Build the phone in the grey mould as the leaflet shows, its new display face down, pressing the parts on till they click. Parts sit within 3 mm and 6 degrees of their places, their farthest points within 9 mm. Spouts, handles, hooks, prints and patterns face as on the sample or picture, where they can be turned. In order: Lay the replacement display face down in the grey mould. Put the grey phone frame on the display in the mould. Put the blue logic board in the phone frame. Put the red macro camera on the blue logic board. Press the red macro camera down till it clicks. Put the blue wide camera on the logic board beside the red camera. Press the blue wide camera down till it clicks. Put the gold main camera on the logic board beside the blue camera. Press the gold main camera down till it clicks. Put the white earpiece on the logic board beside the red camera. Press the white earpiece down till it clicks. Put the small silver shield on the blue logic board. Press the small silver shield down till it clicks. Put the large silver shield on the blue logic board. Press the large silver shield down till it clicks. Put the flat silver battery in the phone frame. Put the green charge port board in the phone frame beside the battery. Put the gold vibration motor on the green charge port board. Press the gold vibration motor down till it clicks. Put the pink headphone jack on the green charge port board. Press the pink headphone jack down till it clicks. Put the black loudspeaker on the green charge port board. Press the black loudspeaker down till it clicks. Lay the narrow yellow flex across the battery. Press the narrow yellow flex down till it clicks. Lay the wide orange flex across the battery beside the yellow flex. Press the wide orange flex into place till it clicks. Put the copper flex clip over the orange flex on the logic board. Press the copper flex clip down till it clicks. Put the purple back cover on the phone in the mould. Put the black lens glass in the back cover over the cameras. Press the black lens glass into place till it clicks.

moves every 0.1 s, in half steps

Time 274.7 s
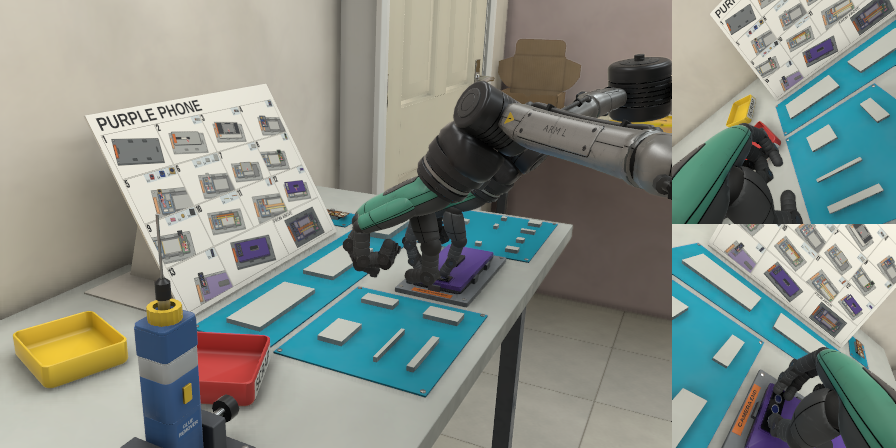C518 R538592488498600500414498551022t514529624i524566625m506566625r490540566l478539559e624532532 L518573429499600500591501460017t517476607i517431608m507457574r490459566l479461560e574524341

R500502500t501493501i500504500m500503500
R500488500501500498500t501492501i500505500m500504500
R502476501t502492501
R502472501t501497500i500501500m500501500
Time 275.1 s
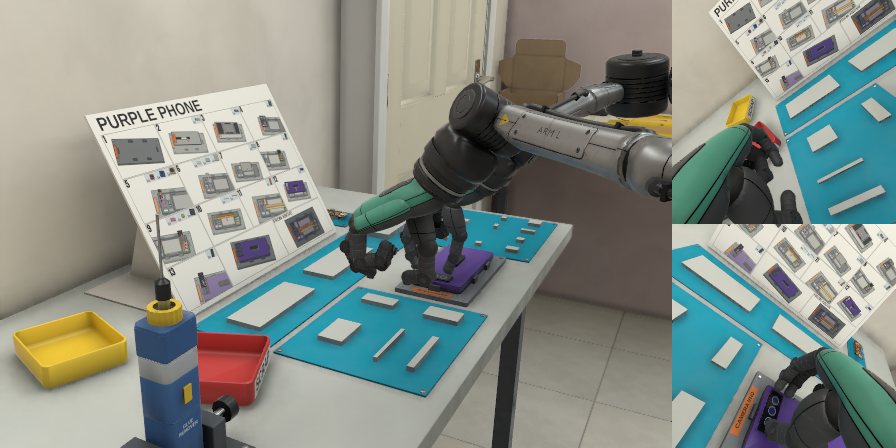C518 R538589488499600500414499551033t516522625i524570625m506570625r490540566l478539559e624530533 L517574429500600500591500460017t517476607i517431608m507457574r490459566l479461560e574524341

R503478499t500502500i500499500
R500488500t499503500m500499500
Ri500499500
hold
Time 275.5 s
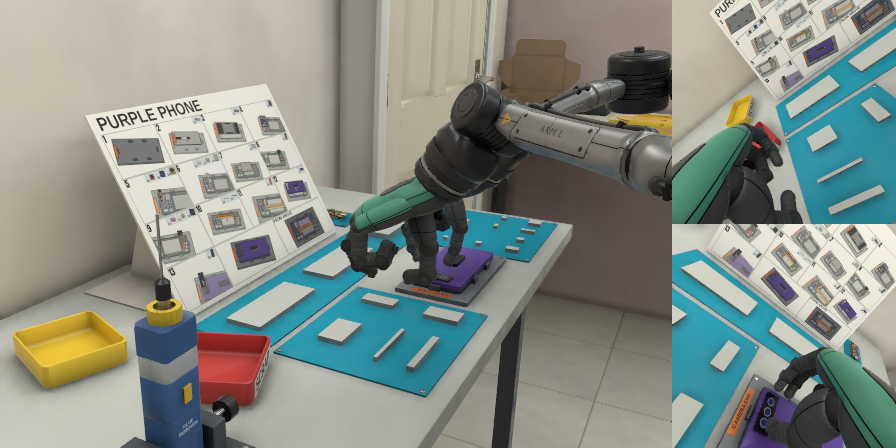C518 R538587488499600500414499551030t515524625i524569625m506569625r490540566l478539559e624529533 L517574429500600500591500460017t517476607i517431608m507457574r490459566l479461560e574524341

hold
hold
R508490509500498500500t500494500i500506500m500506500
R515480519500496500500t500489500i500511500m500511500
R529472542500494500500t500486500i500514500m500514500
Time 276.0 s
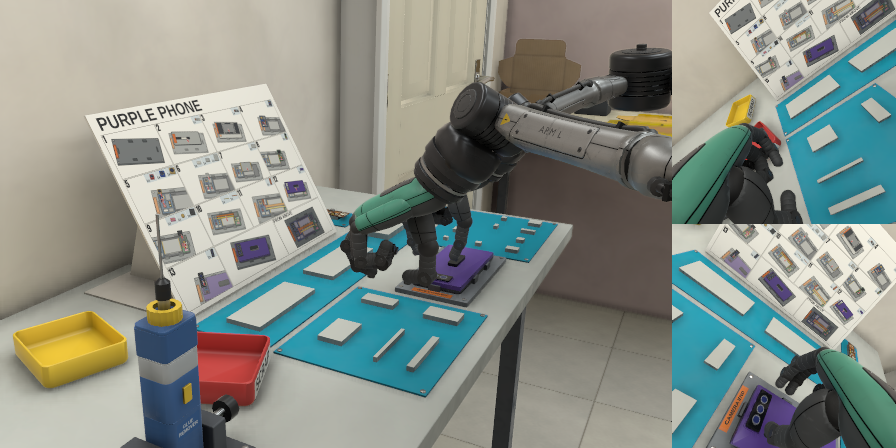C518 R540585490499600500413499550044t515518625i524577625m506577625r490540566l478539559e625528535 L517574429500600500591500460017t517476607i517431608m507457574r490459566l479461560e574524341

R544470562500492500500m500510500e554480556
R555472578500488500500e575478569
R562474584501486498500
R563478587501482498500
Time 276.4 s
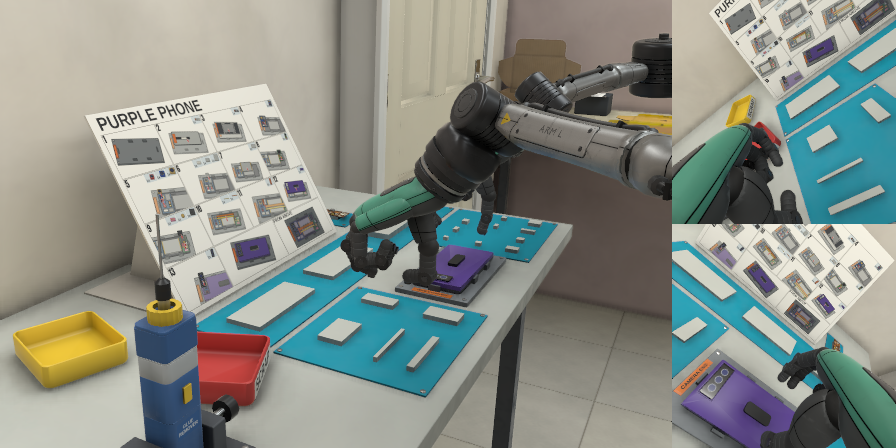C518 R551579506499600500409499542059t515510625i524584625m506584625r490540566l478539559e639525547 L517574429500600500591500460017t517476607i517431608m507457574r490459566l479461560e574524341

R561480586501478498500
R561484588500476500500e606492550
R563486589500474500500e609490540
R563486589501472498500
